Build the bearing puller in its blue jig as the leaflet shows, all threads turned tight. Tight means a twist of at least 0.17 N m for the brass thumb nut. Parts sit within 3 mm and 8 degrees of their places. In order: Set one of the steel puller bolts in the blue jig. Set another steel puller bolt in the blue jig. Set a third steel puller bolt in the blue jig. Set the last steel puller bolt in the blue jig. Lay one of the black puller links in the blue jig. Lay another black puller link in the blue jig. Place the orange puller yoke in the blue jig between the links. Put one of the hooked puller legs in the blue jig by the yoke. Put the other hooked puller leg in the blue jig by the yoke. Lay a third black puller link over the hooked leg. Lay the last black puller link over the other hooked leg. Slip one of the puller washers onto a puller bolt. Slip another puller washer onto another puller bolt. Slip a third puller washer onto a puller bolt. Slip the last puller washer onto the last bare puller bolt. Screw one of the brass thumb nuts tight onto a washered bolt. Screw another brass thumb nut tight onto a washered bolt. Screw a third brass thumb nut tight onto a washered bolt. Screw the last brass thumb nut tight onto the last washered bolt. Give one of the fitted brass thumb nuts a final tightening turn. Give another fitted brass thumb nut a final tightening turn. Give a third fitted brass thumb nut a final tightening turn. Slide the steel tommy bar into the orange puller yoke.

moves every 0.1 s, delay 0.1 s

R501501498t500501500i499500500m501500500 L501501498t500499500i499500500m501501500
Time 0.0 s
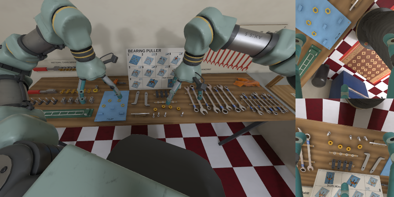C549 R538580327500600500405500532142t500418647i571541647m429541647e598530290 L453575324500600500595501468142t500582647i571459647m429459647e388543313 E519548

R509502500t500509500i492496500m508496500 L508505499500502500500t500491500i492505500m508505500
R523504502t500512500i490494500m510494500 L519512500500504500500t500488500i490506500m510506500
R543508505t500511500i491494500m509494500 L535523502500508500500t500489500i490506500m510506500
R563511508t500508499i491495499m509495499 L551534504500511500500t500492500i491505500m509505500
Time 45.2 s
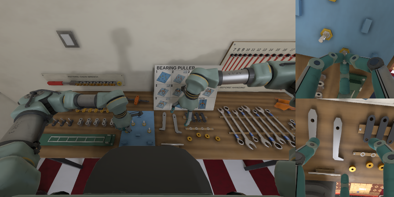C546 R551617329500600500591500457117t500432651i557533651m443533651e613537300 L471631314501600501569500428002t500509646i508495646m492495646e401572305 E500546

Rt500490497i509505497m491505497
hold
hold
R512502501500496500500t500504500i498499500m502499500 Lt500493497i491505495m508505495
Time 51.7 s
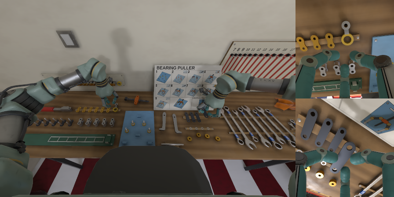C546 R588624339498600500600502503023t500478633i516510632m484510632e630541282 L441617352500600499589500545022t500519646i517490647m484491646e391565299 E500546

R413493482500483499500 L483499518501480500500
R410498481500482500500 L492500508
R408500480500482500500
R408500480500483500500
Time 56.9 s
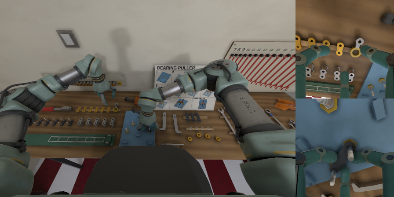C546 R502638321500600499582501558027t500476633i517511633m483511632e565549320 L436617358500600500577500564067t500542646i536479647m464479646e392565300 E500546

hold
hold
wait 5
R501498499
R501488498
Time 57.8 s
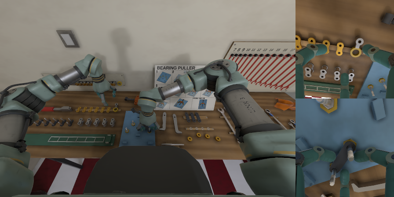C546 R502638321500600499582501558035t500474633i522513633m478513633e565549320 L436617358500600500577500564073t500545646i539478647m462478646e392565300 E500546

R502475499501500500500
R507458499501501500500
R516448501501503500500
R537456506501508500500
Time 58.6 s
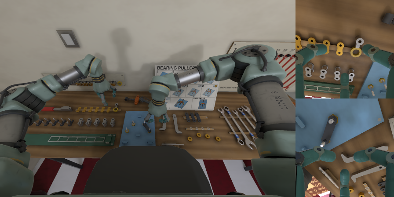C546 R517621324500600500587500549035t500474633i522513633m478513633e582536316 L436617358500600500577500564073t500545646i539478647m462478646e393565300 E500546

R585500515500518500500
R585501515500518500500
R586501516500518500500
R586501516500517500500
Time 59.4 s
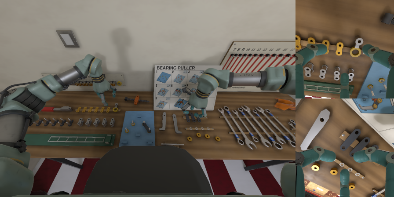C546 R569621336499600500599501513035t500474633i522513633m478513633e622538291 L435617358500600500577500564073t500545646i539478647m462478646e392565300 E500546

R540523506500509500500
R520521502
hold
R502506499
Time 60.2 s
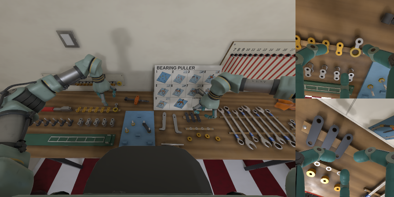C546 R586628339499600500600501501035t500474633i522513633m478513633e628543285 L435617358500600500577500564073t500545646i539478647m462478646e392565300 E500546

hold
R499499499
R498499499
hold
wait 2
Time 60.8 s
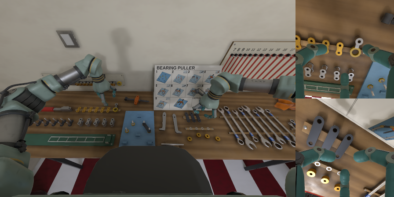C546 R585628339499600500600501501035t500474633i522513633m478513633e628543286 L435617358500600500577500564073t500545646i539478647m462478646e392565300 E500546

hold
R500512498
R500524497500501500500e490511514
R500532497e489517516
R500533498
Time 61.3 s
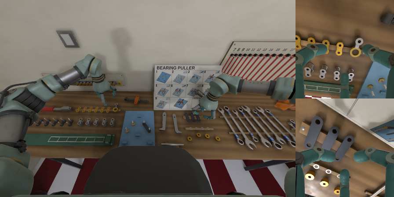C546 R585632339499600500600501500035t500474633i522513633m478513633e628544286 L435617358500600500577500564073t500545646i539478647m462478646e392564300 E500546

R500526498
R500518498
hold
R500504498
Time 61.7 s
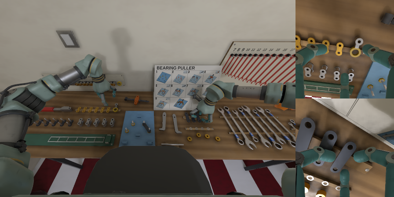C546 R585640339499600500600501500035t500474632i522513633m478513633e627548288 L435617358500600500577500564073t500545646i539478647m462478646e392565300 E500546

Rt500500501
hold
hold
Rt500503501i496498500m504498500
Rt500504501i496497500
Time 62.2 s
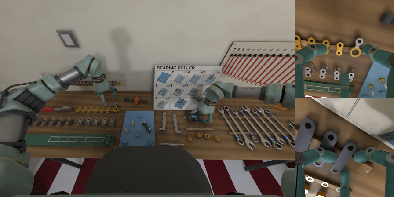C546 R585640340499600500600501500034t500476632i522513633m478513633e627548288 L435617359500600500577500564073t500545646i539478647m462478646e392565300 E500546

Ri496497500m504498500
Rt500503501i496497500m504497500
Rt500498501i500499500m504497500
Rm504497500
Rt500500499i497498498m502498498
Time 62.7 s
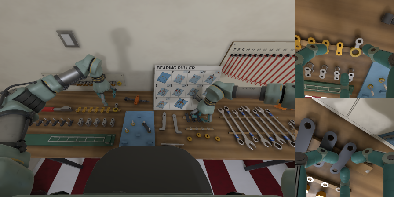C546 R585640340499600500600501500026t500479632i518511633m482511633e627548288 L435617358500600500577500564073t500545646i539478647m462478646e392565300 E500546

hold
Rt500502500i496498498 L498500497500498500500
Ri498498499 L489500493500487500500
R500500497m501498499 L479500488500474500500e494511493
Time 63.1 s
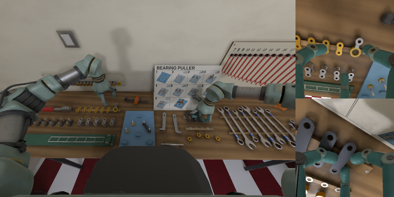C546 R585640340499600500600501500024t500478631i516510632m484510632e627548288 L435617358500600500576500565073t500545646i539478647m462478646e392565300 E500546

R500499497 L468500483500462500500
L463501480500456500500
R500497497i500497499 L460501478500452500500
R500494498 L459500478500451500500
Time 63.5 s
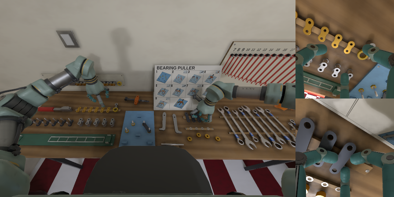C546 R586640339499600500600501500023t500478632i516510632m484510632e627548288 L426617354500600500546500589073t500545646i539478647m462478646e386567295 E500546

R500482498 L459500477500450500500e482504480
R498468498i498499499 L459500478500451500500
R488453497500502500500 L461500479500453500500
R475445494500504500500 L466500480500458500500
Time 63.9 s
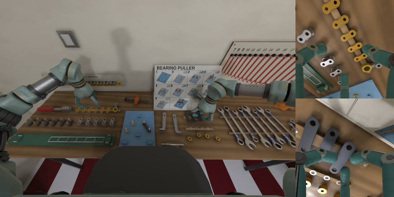C546 R585634339499600500600501500023t500478633i516510632m484510632e627546287 L413617347500600500494500600073t500545646i539478647m462478646e378569285 E500546

R452456490500508500500 L476500486500470500500
R432473486500511500500t500503498i498498499m502498499
R417489484500513500500 L495501496
R410497483500514500500e444501552
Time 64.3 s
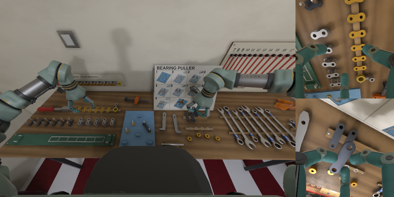C546 R571621337499600500600501491022t500478633i515510632m485510632e624539290 L406617343500600500463500593073t500545646i539478647m462478646e373570279 E500546

R408500482500515500500e436502553
R407500481500515500500
R407500481500515500500
R408501481500515500500
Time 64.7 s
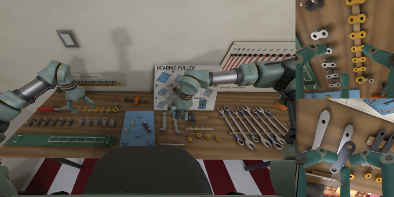C546 R542621331500600500597500476022t500478633i514510632m485510632e608538304 L406617343500600500463500593073t500545646i539478647m462478646e373569278 E500546

R408501482500515500500
R408501482500516501500
R408500481500515501500
R408500481500515501500
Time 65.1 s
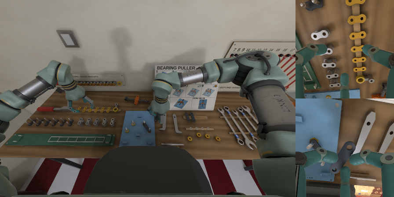C546 R513621326500600500592500461022t500478633i514510632m485510632e584540316 L406617343500600500463500593073t500545646i539478647m462478646e373569278 E500546

R409502481500515500500
R413506482500515500500
R432515485500511501500
R454524489500508501500
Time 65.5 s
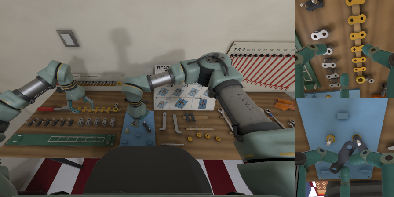C546 R485622321501600500584499446022t500478633i514510632m485510632e556543320 L406617343500600500463500593073t500545646i539478647m462478646e374569278 E500546

R477522493
hold
hold
hold
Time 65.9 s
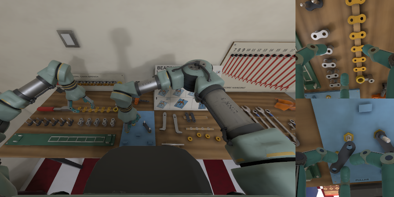C546 R477627319500600500581500442022t500478633i514510632m485510632e545549320 L406617343500600500463500593073t500545646i539478647m462478646e374569279 E500546

hold
hold
hold
hold
R503500499
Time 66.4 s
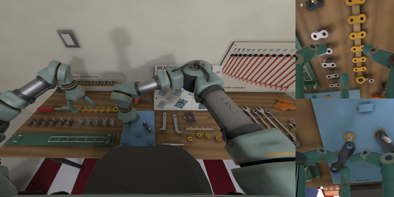C546 R477628319500600500582500442022t500478633i514510632m485510632e544549320 L406617343500600500463500593073t500545646i539478647m462478646e374569279 E500546

hold
hold
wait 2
R501502498
R501504498
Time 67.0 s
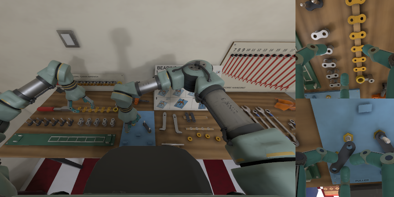C546 R477628319500600500582500442022t500478633i514510632m485510632e545549320 L406617343500600500463500593073t500545646i539478647m462478646e374569279 E500546

hold
hold
R501501498
hold
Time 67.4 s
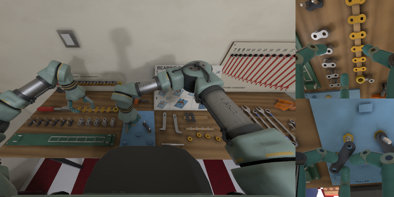C546 R477629319500600500582500442022t500478633i514510632m485510632e545550320 L406617343500600500463500593073t500545646i539478647m462478646e374569279 E500546

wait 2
R501501498
R501504498
R501507498
R501512498
R501515498
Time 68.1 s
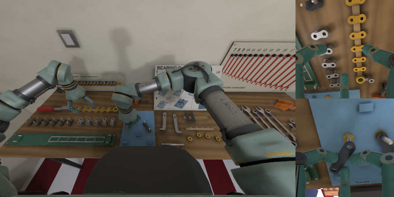C546 R477630319500600500582500442022t500478633i514510632m485510632e545551320 L406617343500600500463500593073t500545646i539478647m462478646e374569279 E500546

R501519498
R501520498
R501517498
R501513498
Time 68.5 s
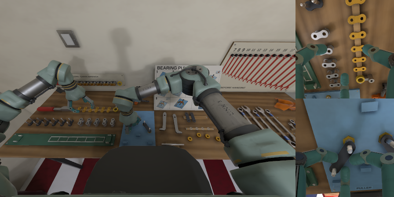C546 R477635319500600500582500442022t500478633i514510632m485510632e544554320 L406617343500600500463500593073t500545646i539478647m462478646e374569279 E500546

hold
hold
hold
hold
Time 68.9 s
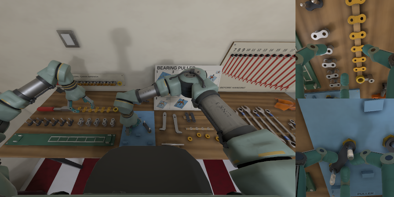C546 R477638319500600500582500442022t500478633i514510632m485510632e544556320 L406617343500600500463500593073t500545646i539478647m462478646e374569279 E500546

Rt500503499
Rt500501499i501499500m499499500
Rt500499500i505501501m495502501
Rt500497500i508503501m493503501
Rt500496500m493503501
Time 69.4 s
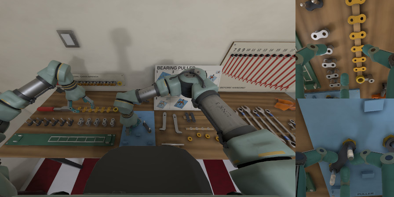C546 R477638319500600500582500442023t500478633i515510632m484510632e544556320 L406617343500600500463500593073t500545646i539478647m462478646e374569279 E500546

Rt500497500
Rm498501500
hold
hold
hold
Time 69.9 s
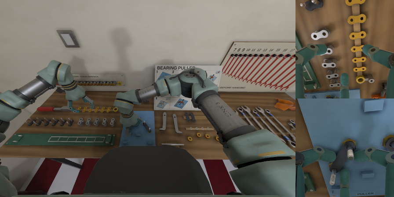C546 R477638319500600500582500442035t500474633i522513633m478513633e544556320 L406617343500600500463500593073t500545646i539478647m462478646e374569279 E500546

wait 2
R501498498 L503500499
R501486498 L513501503
R503472498500499500500 L527502509500501500500
R512455500500495500500 L545504517500503500500e532501540
R526447503500488500500 L561505524500504500500
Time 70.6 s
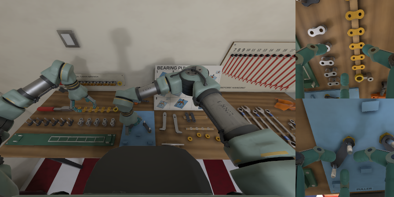C546 R477633319500600500582500443035t500474633i522513633m478513633e544554320 L411617345500600500463500593073t500545646i539478647m462478646e375570281 E500546

R550455507500476500500 L571505528500505500500
R571470510500466500500 L576505529500505500500e557499554
R587484512500459500500 L578505530500505500500
R593491513500455500500 L578506530501505500500
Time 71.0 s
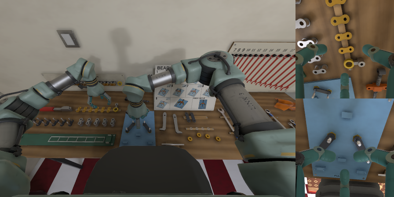C546 R492620322500600500594500465035t500474633i522513633m478513633e557542320 L431619354500600499468501595073t500545646i539478647m462478646e387570294 E500546

R594493513500454500500 L578506530501505500500e571496546
R591494513500455499500 L577506529501505500500e575495542
R579495511500461499500 L576506529501505500500e581497538
R564497508500468499500 L573505527501505500500
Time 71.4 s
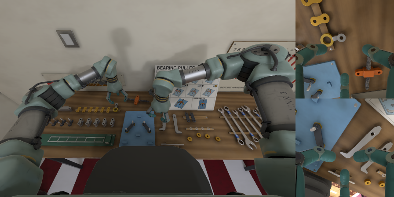C546 R520618327500600500599500513035t500474633i522513633m478513633e583535315 L455621364500600499473500596073t500545646i539478647m462478646e405568308 E500546

R541498504499479500500 L563505523
L549504517500503500500
R507500500 L530503510
L515501504
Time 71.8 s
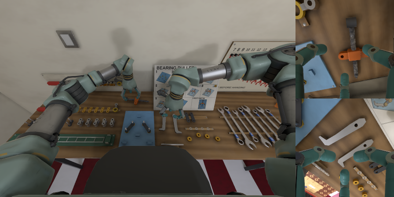C546 R533617329499600500594501535035t500474633i522513633m478513633e597533309 L473623372500600499477501597073t500545646i539478647m462478646e425567316 E500546

hold
hold
hold
hold
hold
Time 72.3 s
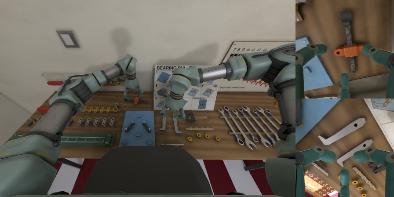C546 R534617329500600499594501535035t500474633i522513633m478513633e598532309 L476623373500600499478500597073t500545646i539478647m462478646e430567317 E500546

hold
R498500498
hold
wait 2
R499501498
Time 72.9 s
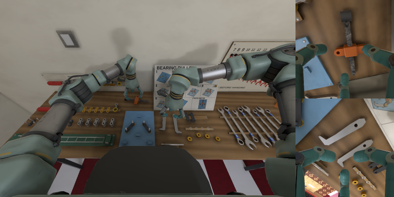C546 R533617329500600499594501535035t500474633i522513633m478513633e597532309 L476623373500600499478500597073t500545646i539478647m462478646e430567317 E500546

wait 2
L499512500500503500500
L498524502500505500500
L498535502500505500500
L499537501501504500500
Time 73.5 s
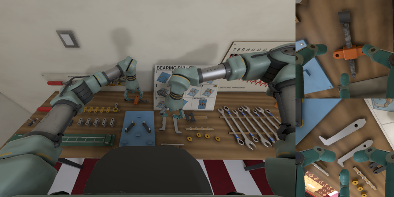C546 R533617329500600499594501535035t500474633i522513633m478513633e597533309 L476627374500600499481501598073t500545646i539478647m462478646e431568317 E500546

L500533499
L500527498
L499517497
L499509497
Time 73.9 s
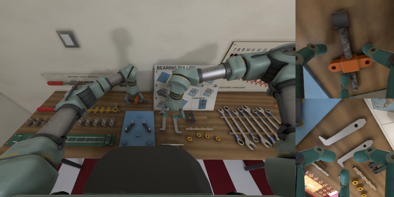C546 R533617329500600499594501535035t500474633i522513633m478513633e597533309 L476637375500600500483500599073t500545646i539478647m462478646e432574316 E500546

hold
hold
Lt500496500i496502500m503502500
Lt500495500m504503500
hold
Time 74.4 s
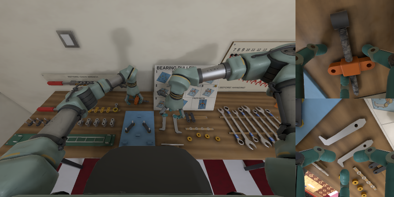C546 R533617329500600499594501535035t500474633i522513633m478513633e597533309 L476638375500600500483500599071t500543646i538478647m462478646e432575316 E500546

Lt500495500i496503500m504502500
L500500498500500500500t500496500i496503500m504502500
Lt500495500i496503500m504502500
Lt500496500i495502500m504502500
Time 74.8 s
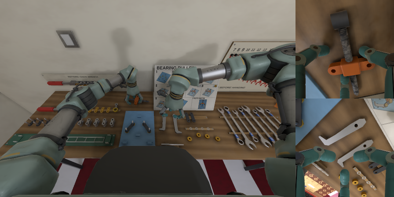C546 R533617329500600499594501535035t500474633i522513633m478513633e597533309 L476638375500600500483500599061t500537646i534481647m466480647e432575316 E500546

Lt500496500i495502500m504503500
Lt500496500i495502500m504503500
Lt500496500i496503500m499500500
Lt500496500i496503500m499499500
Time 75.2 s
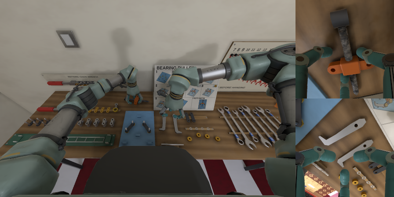C546 R533617329500600499594501535035t500474633i522513633m478513633e597533309 L476638375500600500483500599052t500532646i529483647m469482647e433575316 E500546

Lt500496500i496503500
Lt500496500i495502500
Lt500496500i495502500
Lt500496500i495502500
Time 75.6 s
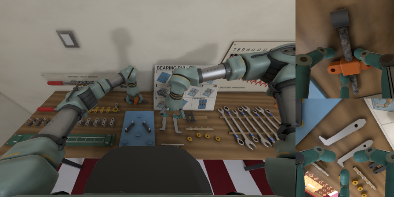C546 R533617329500600499594501535035t500474633i522513633m478513633e597533309 L476638375500600500483500599046t500528646i524486647m468481647e433575316 E500546

Lt500496500i496503500
Lt500495500i496503500
Lt500495500i496503500
Lt500495500i495503500
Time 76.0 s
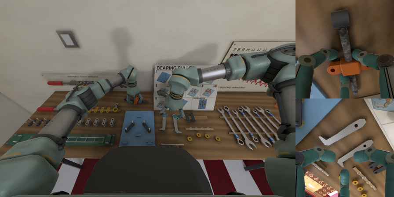C546 R533617329500600499594501535035t500474633i522513633m478513633e597533309 L476638375500600500483500599039t500523647i519489647m468481647e433575316 E500546

Lt500499500i495503500
Li495503500
Li495503500m500501500
Li495503500
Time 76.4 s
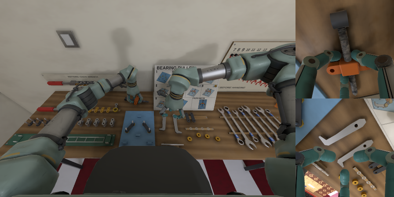C546 R533617329500600499594501535035t500474633i522513633m478513633e597533309 L476638375500600500483500599035t500522647i514492647m467480647e433575316 E500546

Li495503500
Li495503500
Li495503500
Lt500499500i499501500
Lt500491497i491505494m510506497
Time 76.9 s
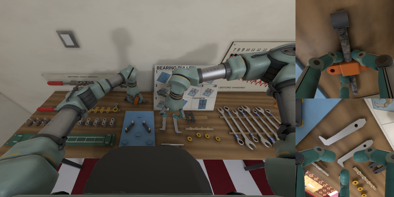C546 R533617329500600499594501535035t500474633i522513633m478513633e597533309 L476638375500600500483500599031t500523647i509495647m467481647e433575316 E500546

Lt500484493i483510487m520511493
Lt500480490i477513482m527515489
R501500500501501499500 Lt500484492i481511486m522513492
R506500508501505499500 Lt500488494i485508490m518511494
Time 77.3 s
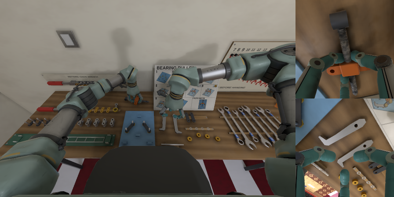C546 R533617329500600499594501535035t500474633i522513633m478513633e597533309 L476639375500600500483500599026t500519646i507496646m469482646e433575316 E500546

R512500520500511500500
R521500536500519500500
R529500549500526500500 Lm518510494
R534500557500530500500
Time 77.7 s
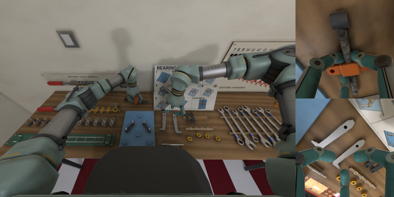C546 R537617336500600500597500523035t500474633i522513633m478513633e598533308 L476639375500600500483500599026t500520646i507496646m469482646e433575316 E500546

R535500558500531500500
R531500550501528500500
R525500539501522499500 L499499497
R516500524501514499500 L499496497
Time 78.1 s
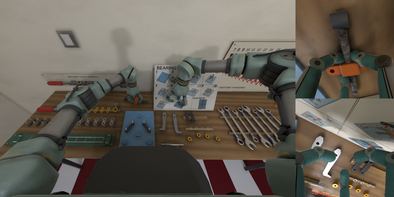C546 R547617354499600499600501491035t500474633i522513633m478513633e600536308 L476639375500600500483500599026t500520646i507496646m469482646e432575316 E500546

L499491497
L499479497
L500466496500501500500t500486493i482508488m520512492
L502455489500508500500t500484492i480509486m522514491
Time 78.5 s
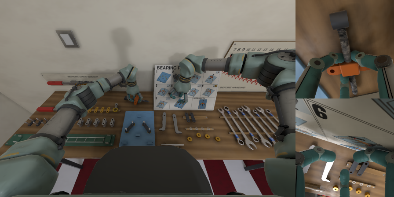C546 R551617359500600500598500482035t500474633i522512632m478513633e599536308 L476636374500600500483500599026t500520646i507496646m469482646e432574316 E500546

L505451479500517500500t500482491i478511484m525515489
L507461465500530500500
L509475453500541500500
L510490445500548500500
